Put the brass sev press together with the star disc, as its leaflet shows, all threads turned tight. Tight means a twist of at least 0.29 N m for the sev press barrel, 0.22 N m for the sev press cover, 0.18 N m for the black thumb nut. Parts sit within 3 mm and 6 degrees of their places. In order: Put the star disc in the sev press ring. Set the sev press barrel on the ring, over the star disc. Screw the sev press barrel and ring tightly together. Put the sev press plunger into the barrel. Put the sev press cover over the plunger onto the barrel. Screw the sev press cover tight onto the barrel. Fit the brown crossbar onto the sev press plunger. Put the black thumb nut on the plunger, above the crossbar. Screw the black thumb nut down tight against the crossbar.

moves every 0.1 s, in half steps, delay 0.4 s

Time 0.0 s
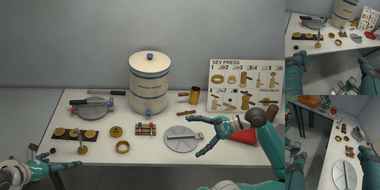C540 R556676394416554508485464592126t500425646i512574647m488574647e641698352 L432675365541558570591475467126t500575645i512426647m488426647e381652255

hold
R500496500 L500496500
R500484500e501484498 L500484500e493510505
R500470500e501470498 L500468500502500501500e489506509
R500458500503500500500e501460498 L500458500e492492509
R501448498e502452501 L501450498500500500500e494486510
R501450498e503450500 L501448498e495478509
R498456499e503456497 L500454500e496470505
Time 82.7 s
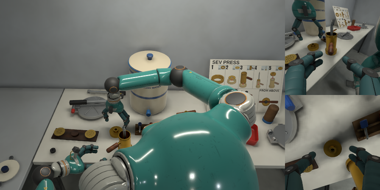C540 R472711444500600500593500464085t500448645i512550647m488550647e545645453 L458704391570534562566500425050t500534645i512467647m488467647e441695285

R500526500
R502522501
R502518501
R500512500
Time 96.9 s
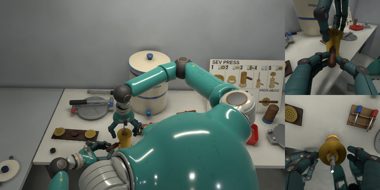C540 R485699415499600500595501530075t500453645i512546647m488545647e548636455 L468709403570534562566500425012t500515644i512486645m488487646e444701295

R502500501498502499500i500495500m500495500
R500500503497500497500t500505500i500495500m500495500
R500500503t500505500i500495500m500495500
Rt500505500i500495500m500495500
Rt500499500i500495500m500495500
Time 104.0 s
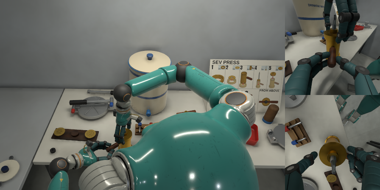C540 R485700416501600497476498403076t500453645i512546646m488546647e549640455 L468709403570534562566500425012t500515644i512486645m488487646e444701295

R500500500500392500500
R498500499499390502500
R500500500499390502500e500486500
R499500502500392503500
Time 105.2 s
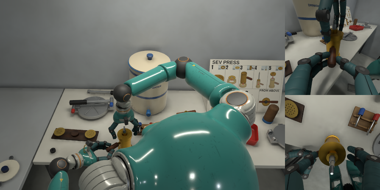C540 R485700416501600498594500533076t500453645i512546646m488546647e548635456 L468709403570534562566500425012t500515644i512486645m488487646e444701295

Rt500505500i500495500m500495500
Rt500505500i500495500m500495500
Rt500505500i500495500m500495500
Rt500499500i500495500m500495500
Rt500499500i500495500m500495500
Rt500504500i500498500m500498500
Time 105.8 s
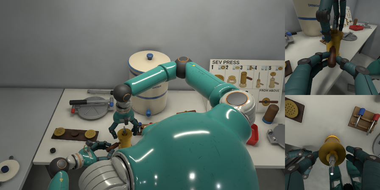C540 R485700416501600498594500533068t500457645i512542646m488542647e548635456 L468709403570534562566500425012t500515644i512486645m488487646e444701295

Rt500512499i500495499m500495499
Rt500518497i500490498m500490498
R500500500500502500500t500517497i500489498m500489498
R500500500500516500500t500518497i500487498m500487498
R500500500500534500500t500517497
R500500500500554500500
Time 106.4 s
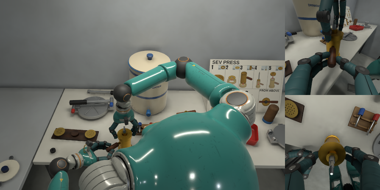C540 R486700416501600498594500533062t500458646i512537647m488538647e548635456 L468709403570534562566500425012t500515644i512486645m488487646e444701295

R500500500501574498500
R500500500501592498500
R500500500500602500500e502502501
R500500500500606500500
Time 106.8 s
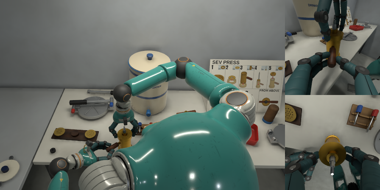C540 R485700416501600498598500521060t500460645i512537646m488537646e548636456 L468709403570534562566500425012t500515644i512486645m488487646e444701295

R500500500500608497500
R500500500500606497500
R500500500501606498500
R500500500501608498500
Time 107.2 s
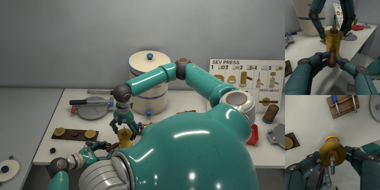C540 R485700416500600498590499457060t500460645i512537646m488537646e549637456 L468709403570534562566500425012t500515644i512486645m488487646e444701295

R500500500500608500500
R500500500500606500500e503506500
R500500500498606499500
R500500500500608497500
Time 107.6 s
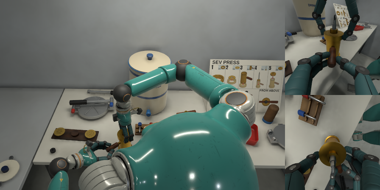C540 R485700416501600498531498405060t500460645i512537646m488537646e549639455 L468709403570534562566500425012t500515644i512486645m488487646e444701295

R502500501501608498500
R502500501501608498500
R502500501500606500500
R502500501500606500500e501508498
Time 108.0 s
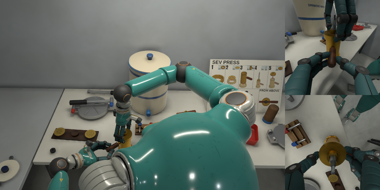C540 R485700416500600497453498412060t500460645i512537646m488537646e549641455 L468709403570534562566500425012t500515644i512486645m488487646e444701295

R502500501500608497500
R500500500500608497500
R500500500501606498500
R502500501501606498500
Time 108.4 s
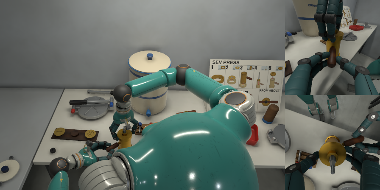C540 R485700416500600497404499474060t500460645i512537646m488537646e549644455 L468709403570534562566500425012t500515644i512486646m488487646e444701295

R502500501500606497500e500512497
R503500500500608497500
R501500498500608497500
R501500498500606497500
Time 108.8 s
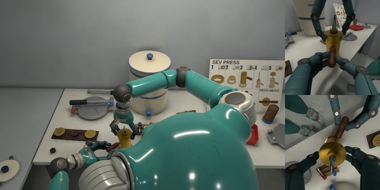C540 R485700416500600498414501552060t500460645i512537646m488537646e549647454 L468709403570534562566500425012t500515644i512486646m488487646e444701295

R503500500501606498500
R501500498500606500500e501516496
R501500498498600499500
R501500498498564499500
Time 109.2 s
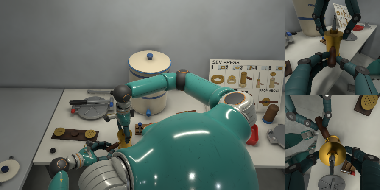C540 R485700416500600498479502598060t500460645i512537646m488537646e549651453 L468709403570534562566500425012t500515644i512486646m488487646e444701295

hold
R501500498500502500500
hold
Rt500513498i500490499m500490499
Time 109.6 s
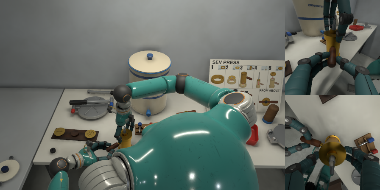C540 R485700416501600498554502584060t500460645i512537646m488537646e549654452 L468709403570534562566500425012t500515644i512486646m488487646e444701295

R501500498500494500500t500504500i500497500m500497500
R501500498500490500500t500499500i500501500m500501500
R501500498500486500500t500498500i500502500m500502500
R500500500499480502500t500497500i500503500m500503500
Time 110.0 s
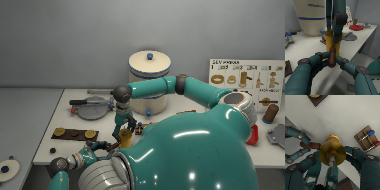C540 R485700416501600498562501578060t500460645i512537646m488537646e549655452 L468709403570534562566500425012t500515644i512486646m488487646e444701295

R500500500499466502500t500496500i500504500m500504500
R500500500500450500500t500494500i500507500m500507500
R500498500500428500500t500497500
R499498502499408502500
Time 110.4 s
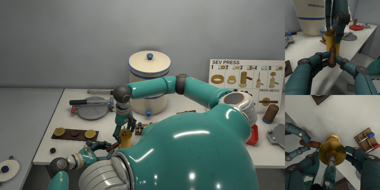C540 R485700416501600498556501583064t500458645i512539646m488539647e549655452 L468709403570534562566500425012t500515644i512486646m488487646e444701295

R500500500499400502500i500501500
R500500500499400502500
R498500499499400502500
R500500500500400500500e499478504
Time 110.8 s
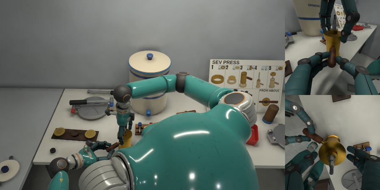C540 R485700416501600498514502599075t500453645i512545647m488545647e549653453 L468709403570534562566500425012t500515644i512486646m488487646e444701295

R500500500499402502500
R499500502499402502500
R500500500499400502500
R500498500500400503500
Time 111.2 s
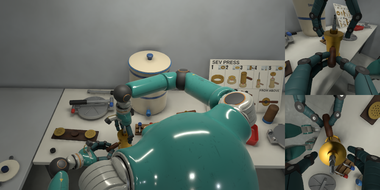C540 R485700416501600498441502581076t500453645i512546646m488546647e549649454 L468709403570534562566500425012t500515644i512486646m488487646e444701295

R500500500502400501500
R500500500500406500500
R500500500500442500500
R500500500500480500500
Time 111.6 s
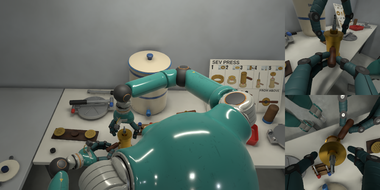C540 R485700416500600497402501519076t500453645i512546646m488546647e549646454 L468709403570534562566500425012t500515644i512486646m488487646e444701295

hold
hold
Rt500504500i500496500m500496500
Rt500505500i500495500m500495500
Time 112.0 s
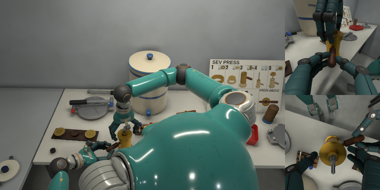C540 R486700416500600498406500465076t500453645i512546646m488546647e549644455 L468709403570534562566500425012t500515644i512486646m488487646e444701295

Rt500505500i500495500m500495500
Rt500505500i500495500m500495500
Rt500505500i500495500m500495500
Rt500505500i500495500m500495500
Rt500501500i500499500m500499500
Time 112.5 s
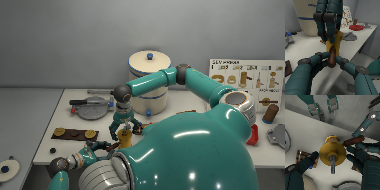C540 R485700416500600498406500465069t500457645i512543646m488543647e549644455 L468709403570534562566500425012t500515644i512486646m488487646e444701295

Rt500513498i500490499m500490499
Rt500526494i500480497m500480497
Rt500535489i500473494m500473494
R500500500500502500500
R500500500500516500500t500535488i500472493m500472493
R500500500500534500500t500535489
R500500500500556500500
R500500500500572497500e498504499
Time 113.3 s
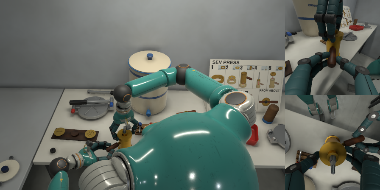C540 R485700416500600498406500465059t500461645i512538647m488538647e549644455 L468709403570534562566500425012t500515644i512486645m488487646e444701295

R500500500500580497500
R499500502501584498500
R500500500501584498500
R500500500500582497500
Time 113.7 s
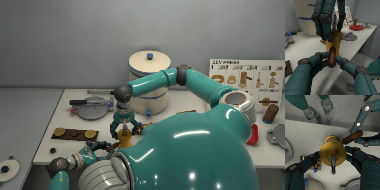C540 R486700416500600497401499489059t500462645i512538647m488538647e550645455 L468709403570534562566500425012t500515644i512486646m488487646e444701295

R499500502500580497500
R500500500500574497500
R500500500498562499500e500504500
R500500500500550500500
